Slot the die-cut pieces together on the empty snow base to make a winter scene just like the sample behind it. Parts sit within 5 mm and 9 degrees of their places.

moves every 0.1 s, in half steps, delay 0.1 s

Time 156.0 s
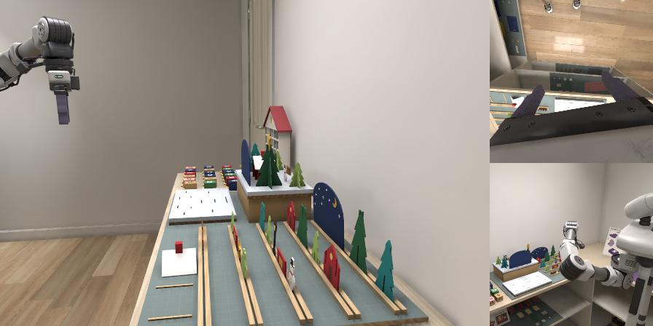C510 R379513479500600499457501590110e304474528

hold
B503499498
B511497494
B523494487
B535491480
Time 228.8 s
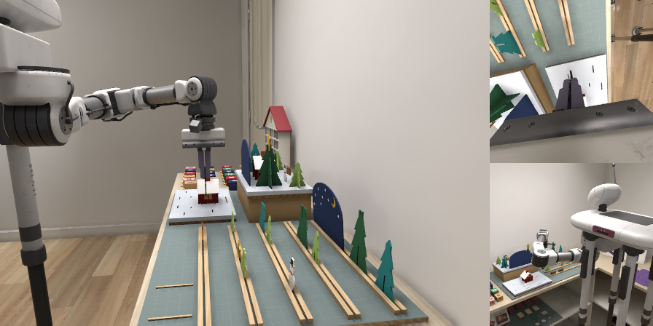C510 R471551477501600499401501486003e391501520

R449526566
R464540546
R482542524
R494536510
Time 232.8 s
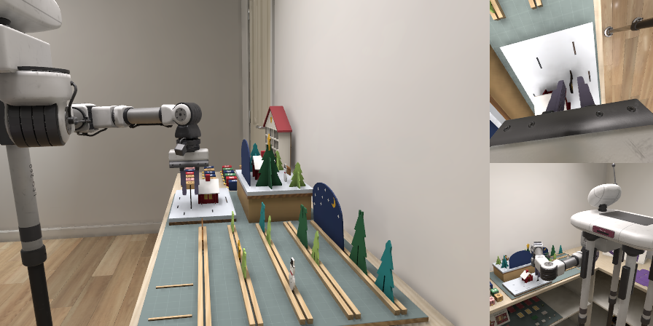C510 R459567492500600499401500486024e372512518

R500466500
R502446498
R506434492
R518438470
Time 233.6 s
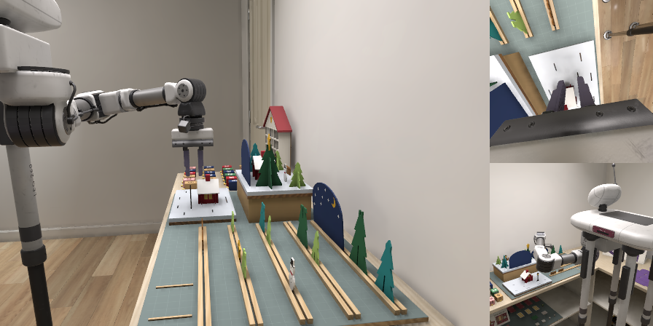C510 R465551482500600499401500487024e383502520

R555498402
R555500402
R555500402
R555502402
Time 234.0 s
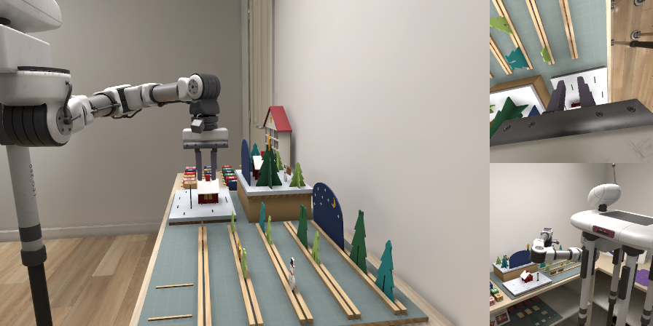C510 R476550462500600500401500486024e406498519

R555502402
R555502402
R555500402e606496449
R555500402e602502443
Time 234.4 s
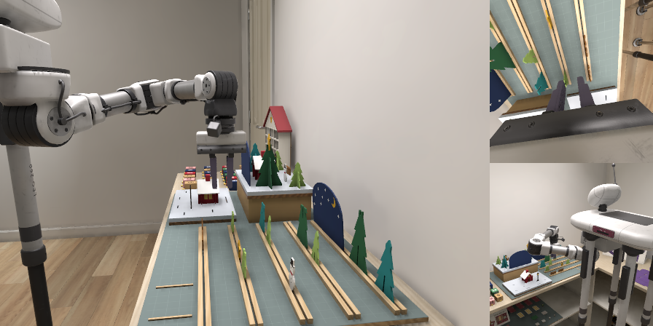C510 R486550444500600499401500486024e429495511

R555500402
R557502402
R557500402
R555500402
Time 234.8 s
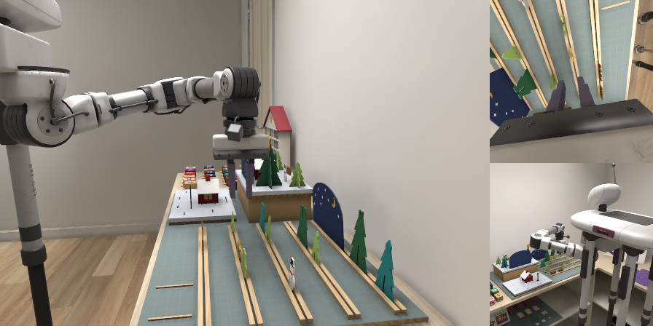C510 R497550424500600499401499486024e450494498

R555500404
R555504404
R555510404
R549522412
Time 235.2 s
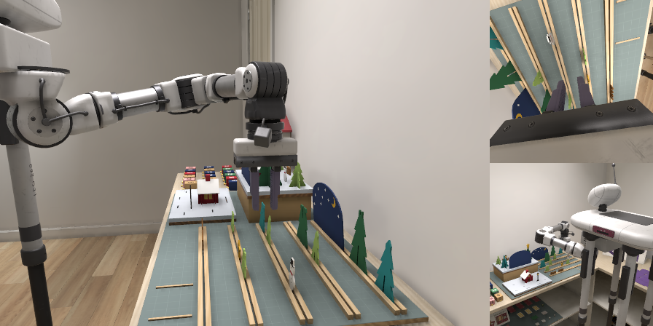C510 R509551403500600499401499486024e465494480

R541532426
R528544454
R514548478
R504542494
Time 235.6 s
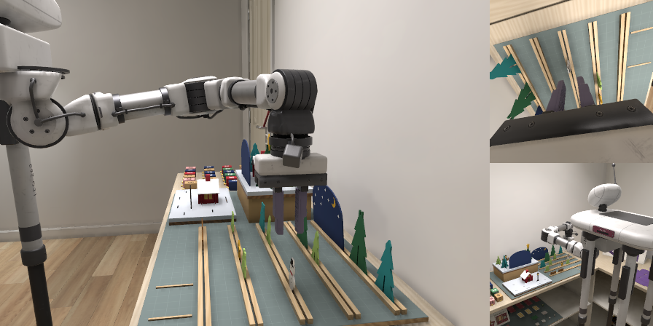C510 R519557385500600499401499487024e474497465

R500528498
R500518500
R500510500
hold
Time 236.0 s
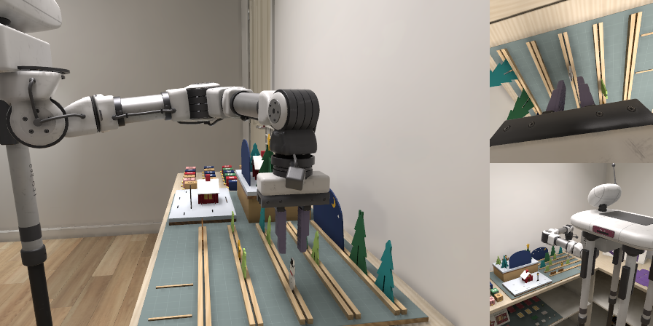C510 R519563385500600499401500486024e475501464

R500502502
hold
hold
R500510498
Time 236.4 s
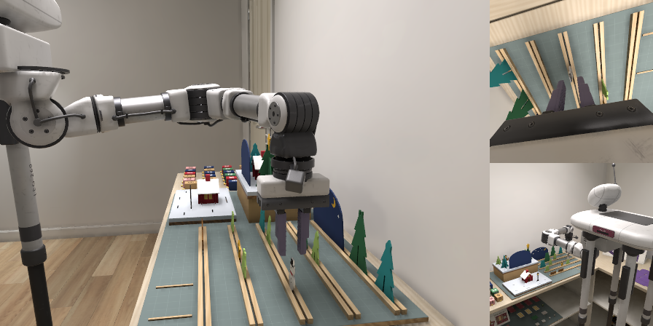C510 R519564385500600499401500486024e475501464

R500524496
R500540496
R500544498500502500500
R500534498
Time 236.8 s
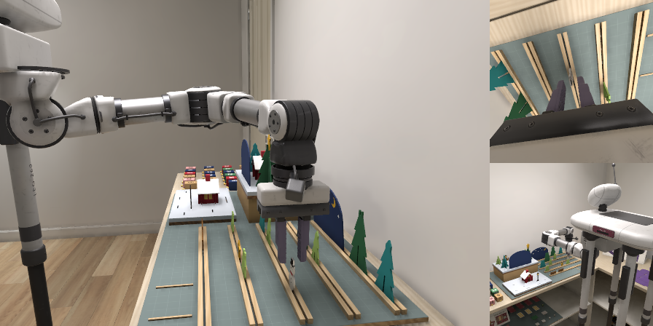C510 R519569384500600499401500486024e475503464

R500518500
hold
R500502500
hold
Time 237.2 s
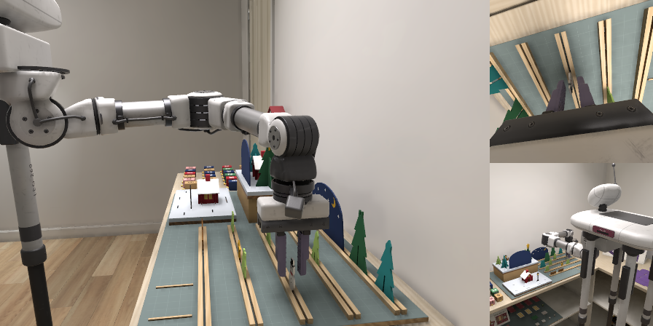C510 R519573384500600499401500487024e475506464

R500500500500500500476
hold
hold
hold
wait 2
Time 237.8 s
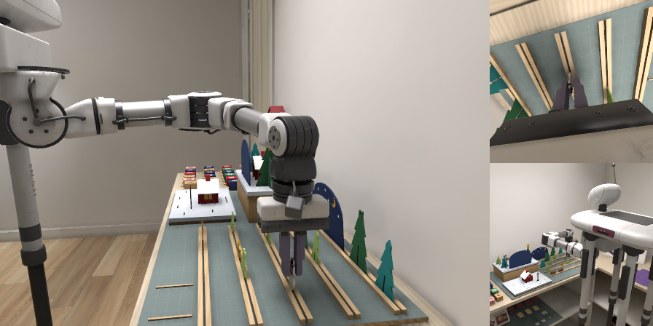C510 R519573384500600499401500487003e475506464

hold
hold
R500482500
R498464502
R492446516
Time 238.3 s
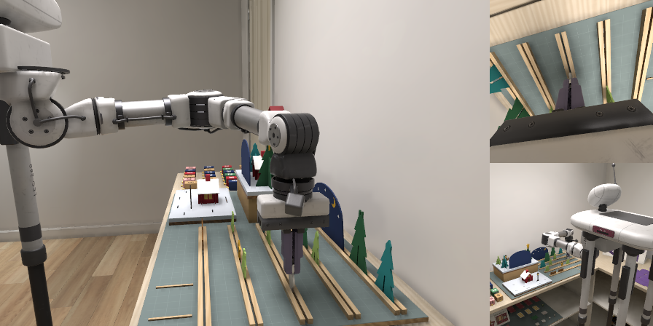C510 R519571384500600499401500487003e475505464

R480438536
R467442564
R453454584
R445470598e443488590
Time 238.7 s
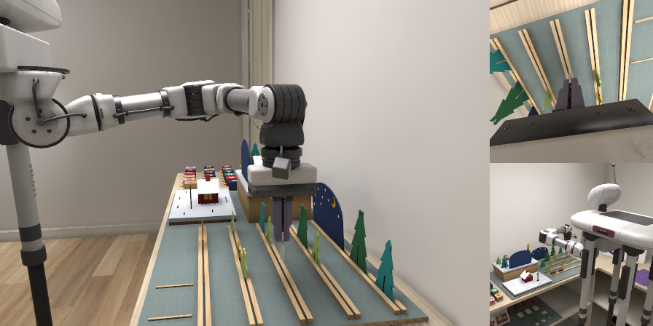C510 R514560393501600499401500487003e471499471

R445480602
R445488604
R443488604
R443488604
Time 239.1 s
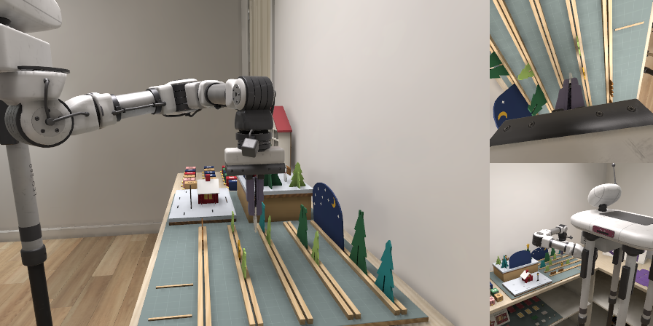C510 R504556412501600499401501487003e458496490

R445488604
R445490604
R445490602
R447490602
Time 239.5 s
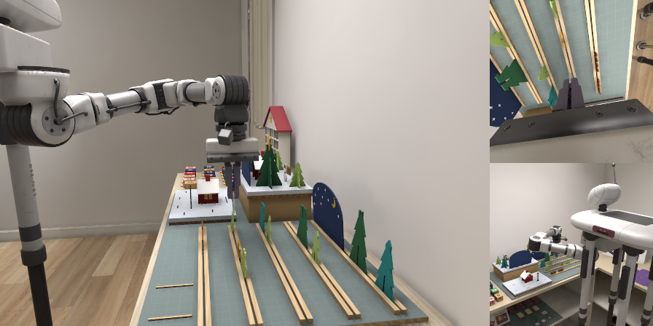C510 R492553436501600499401501487003e438495506

R447490604
R447490606
R447490606e386512531
R449488604e388514523
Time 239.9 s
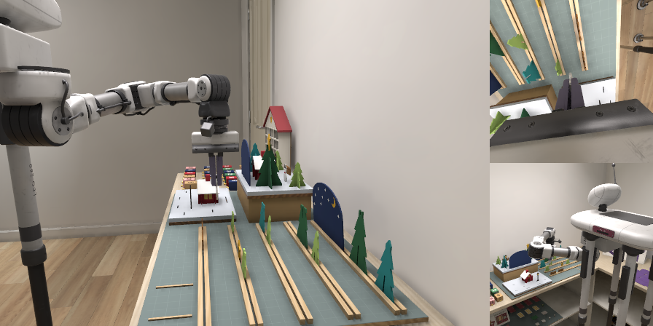C510 R481551457501600499401500487003e415496516

R451488604
R451490606
R451490608
R451492608
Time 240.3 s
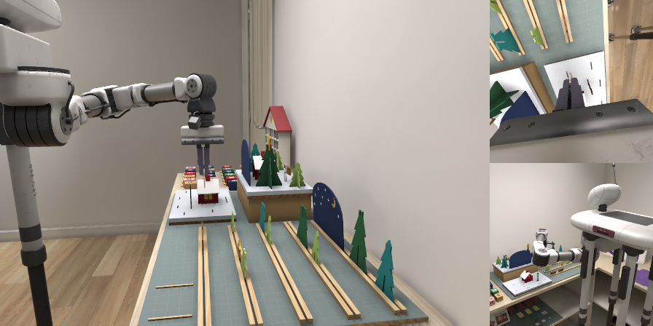C510 R470549479501600499401500487003e392499520

R455494608
R457500608
R457508608
R461522606
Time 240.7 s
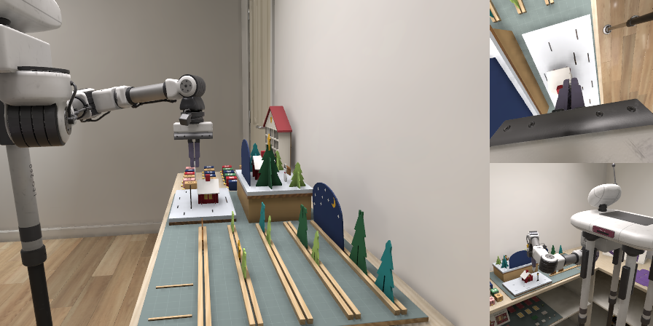C510 R462548499501600499401500487003e374501518

R467534600
R477552576
R486562548
R494556522
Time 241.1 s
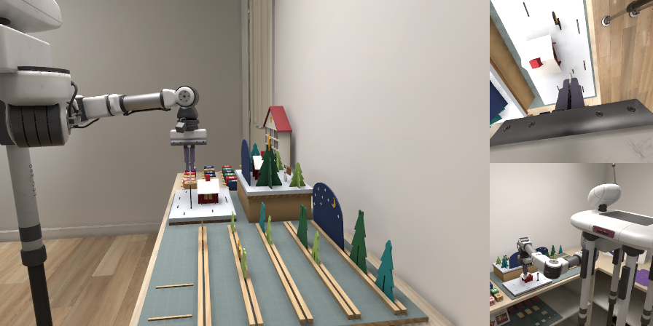C510 R455556520500600499401500487003e365506516

R498544508
R500528500
R500518498
R500510498
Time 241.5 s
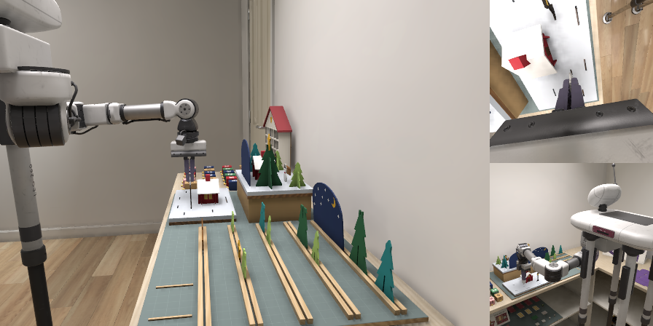C510 R454564521500600499401500487003e364510516

R500506500
hold
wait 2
R502502500500498500500
R502508498
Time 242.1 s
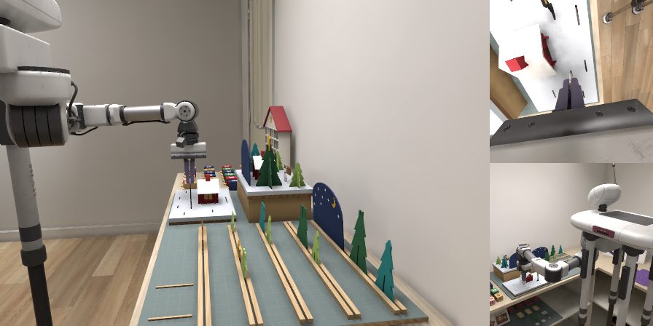C510 R454566521500600499401500487003e363511516

R500510498
R500510500
R500508500
R500508500
